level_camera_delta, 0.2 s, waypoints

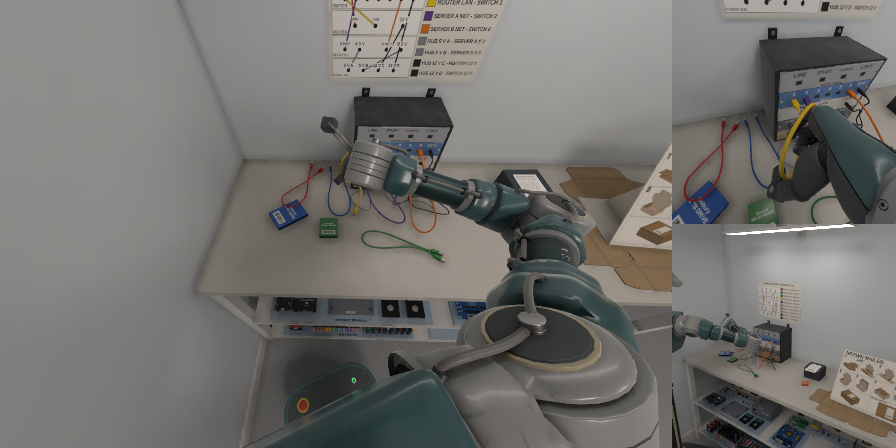R 25 436 474, -42 85 32, 60 -1 80, 25, tips 17 19 107, 16 75 108, 7 43 75, -10 40 66, -21 39 59. Base. Camera 633, 0 82 58, 100 0 0

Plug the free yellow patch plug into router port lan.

R500501500500500500500t500500500i500500500m500500500r500499500l500500500 B500500500
